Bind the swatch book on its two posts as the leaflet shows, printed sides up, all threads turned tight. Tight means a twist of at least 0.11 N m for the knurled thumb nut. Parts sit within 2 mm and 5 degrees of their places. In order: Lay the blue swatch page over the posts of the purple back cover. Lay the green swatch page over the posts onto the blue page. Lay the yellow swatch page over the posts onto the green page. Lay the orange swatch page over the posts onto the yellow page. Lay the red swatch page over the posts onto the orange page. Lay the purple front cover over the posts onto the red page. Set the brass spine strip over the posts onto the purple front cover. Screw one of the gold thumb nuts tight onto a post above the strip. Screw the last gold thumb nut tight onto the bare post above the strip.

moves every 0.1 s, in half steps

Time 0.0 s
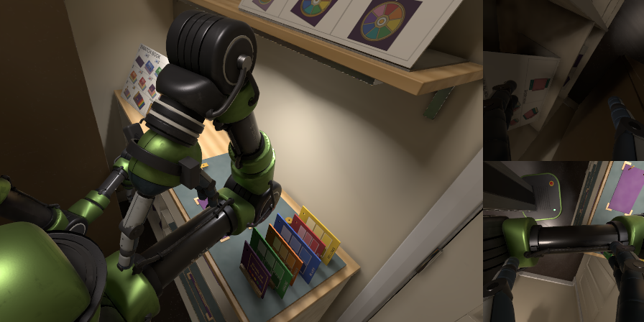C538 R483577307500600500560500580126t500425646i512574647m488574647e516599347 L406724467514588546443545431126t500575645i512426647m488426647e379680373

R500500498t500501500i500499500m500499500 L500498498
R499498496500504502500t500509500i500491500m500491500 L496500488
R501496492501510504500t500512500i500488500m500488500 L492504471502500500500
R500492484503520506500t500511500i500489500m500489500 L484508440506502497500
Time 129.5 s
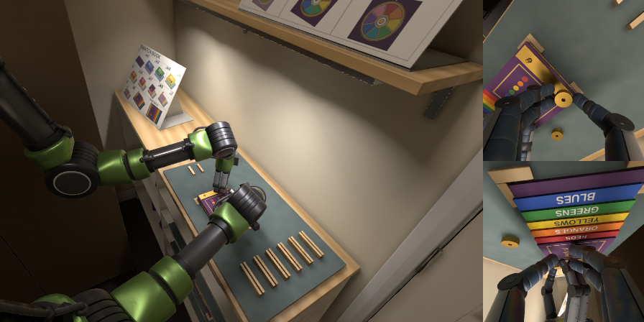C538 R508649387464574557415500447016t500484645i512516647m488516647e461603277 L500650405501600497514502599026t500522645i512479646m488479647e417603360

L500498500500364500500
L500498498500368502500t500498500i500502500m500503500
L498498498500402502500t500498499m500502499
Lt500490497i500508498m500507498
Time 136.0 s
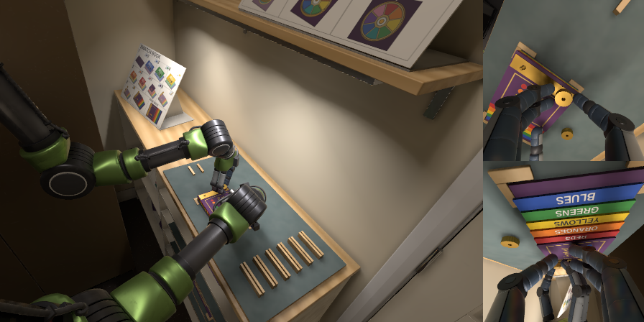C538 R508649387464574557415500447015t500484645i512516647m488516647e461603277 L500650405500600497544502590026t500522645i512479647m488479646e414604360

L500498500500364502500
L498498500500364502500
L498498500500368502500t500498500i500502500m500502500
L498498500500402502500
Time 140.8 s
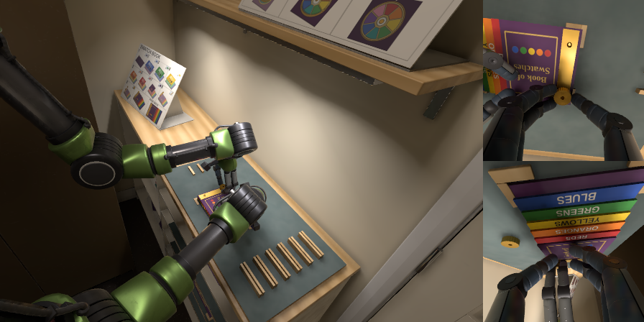C538 R508649387464574557415500447016t500484645i512516647m488516647e461603277 L501650406502600498451502587019t500519645i512483646m488483646e427599363

L498498498502632500500t500489496i500509497m500507498
L500498498502634500500
L500498498502636500500t500490496i500508497m500507498
L500498498502636498500m500506498
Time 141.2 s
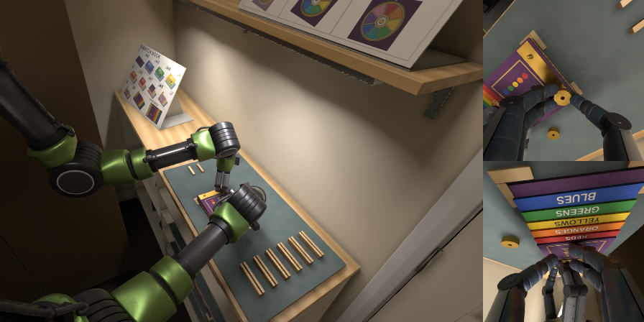C538 R508649387464574557415500447015t500484645i512516646m488516647e461603277 L501650406499600498528503596016t500517644i512484646m488485645e416604360

L498498498502632498500t500492497i500507498m500505498
L500496500501598496500t500497499i500503499m500502499
L500498500502554498500t500501500i500499500m500499500
Lt500502500i500498500m500498500
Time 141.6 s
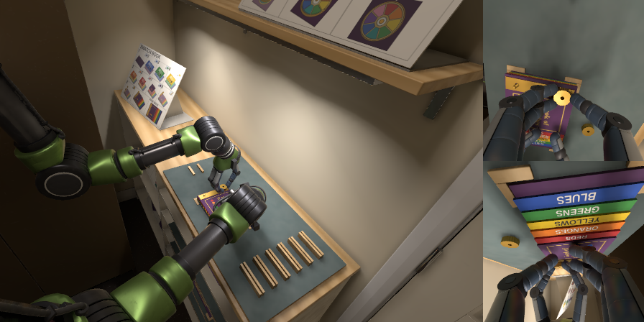C538 R508649387464574557415500447015t500484645i512516646m488516647e461603277 L501650405499600499579501561017t500518644i512483646m488484646e410605360

Lt500503500i500498500m500498500
L498498500
Lt500501500
Ri500503502
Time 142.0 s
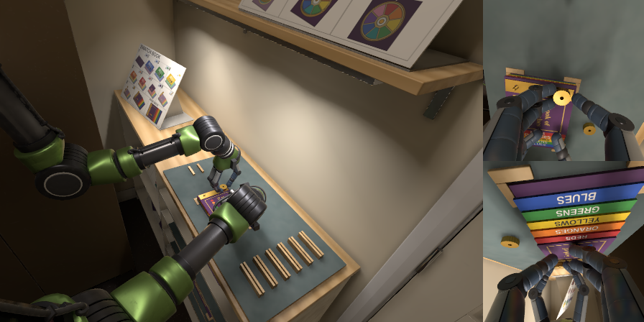C538 R508649387464574557415500447015t500484645i512516646m488516647e461603277 L501649406499600499580501560022t500520644i512481646m488482646e409605360

L498500498500498498500t500499500
L498500498500464500500
L498500498498420500500
Ri500504501 L500498498498384500500
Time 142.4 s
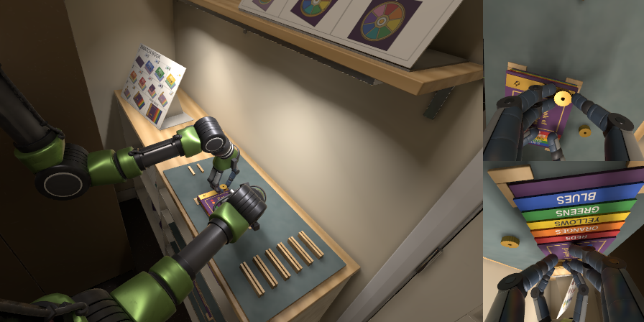C538 R508649387464574557415500447015t500484645i512516647m488516647e461603277 L500650405499600498568502574022t500520644i512481646m488482646e410605359

L500498500500368500500
L500498500502364500500
L498498500502364500500
L498498498500364500500
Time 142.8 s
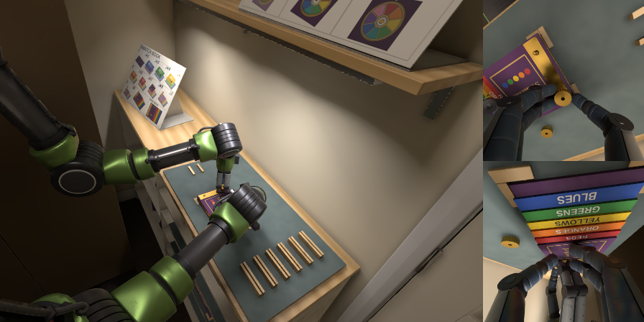C538 R508649387464574557415500447016t500484645i512516646m488516647e461603277 L500650406501600498504502600022t500520644i512481646m488482646e419602361

L498498498500368500500t500500501i500502500m500500501
L500498498500402502500i500501500
Lt500493498i500506498m500505499
L500498500498518502500t500484494i500512496m500512496
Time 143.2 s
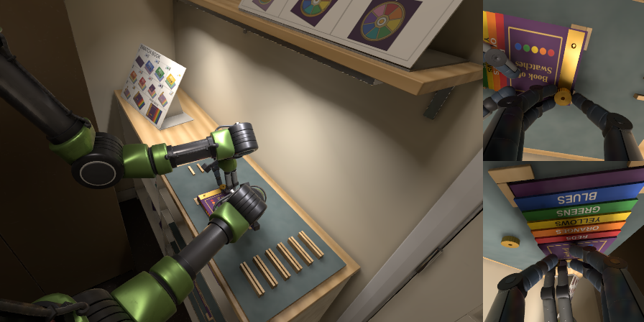C538 R508649387464574557415500447016t500484645i512516646m488516647e461603277 L500650406502600500436502577020t500519645i512483646m488482646e429598364

L500498500498578500500t500483493i500514495m500513495
L500498498500618500500t500489496i500509498m500507498
Ri500503502 L500496498502632500500t500491497i500508498m500506498
L500496498502636500500t500492497m500505499
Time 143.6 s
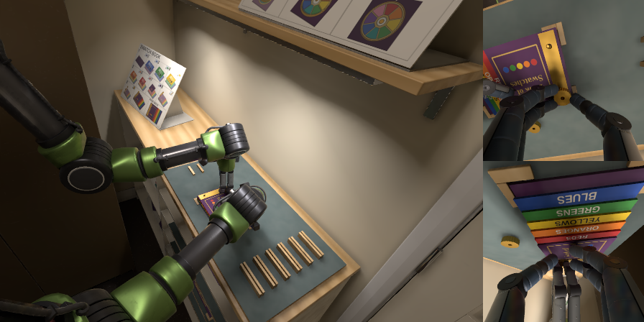C538 R508649387464574557415500447016t500484645i512516646m488516647e461603277 L501650406501600498487502599016t500517644i512485646m488485645e421602361

Ri500503502 L500498498502636500500i500507498
L500498498502636498500t500493498i500506498m500504499
L500498498502632498500t500494498i500505498m500503499
L500496500501600496500t500498499i500502499m500501499
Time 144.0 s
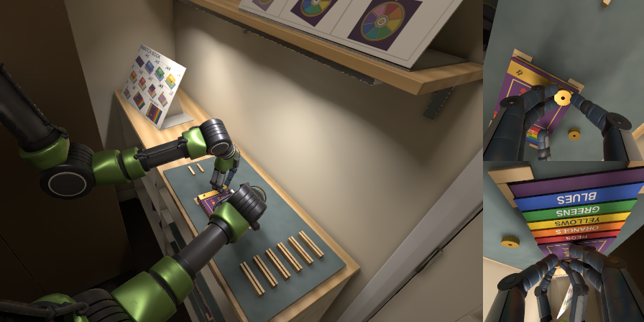C538 R508649387464574557415500447016t500484645i512516647m488516647e461603277 L501650405498600498564503577016t500518645i512485646m488485646e411605360

L500498500501552496500t500500499i500499500m500499500
L498498500500482498500t500502500i500498500m500498500
L498498500500424498500t500503500i500498500m500498500
L498498500500384500500i500498500m500498500
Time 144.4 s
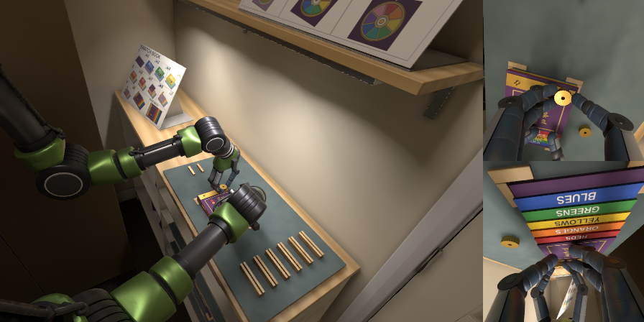C538 R508649387464574557415500447015t500484645i512516647m488516647e461603277 L501650405499600499573502568020t500520644i512483646m488483646e410605359

L500498500500370500500
L500498500500364500500i500498500m500498500
L500498500500364500500i500498500m500497500
Ri500503501 L498498500500364500500t500501500i500498500
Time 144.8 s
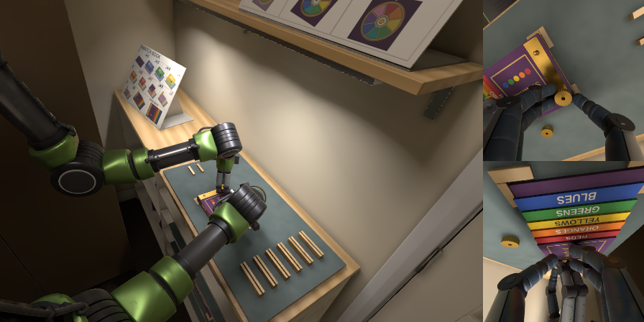C538 R508649387464574557415500447015t500484645i512516647m488516647e461603277 L500650405501600498494502600024t500521644i512480646m488481646e420602361

L498498498500368502500t500500501i500502500m500501500
L498498498500402502500t500497501i500503500m500503500
Lt500497501m500503501
L498498498500518502500t500499500i500501500m500500501
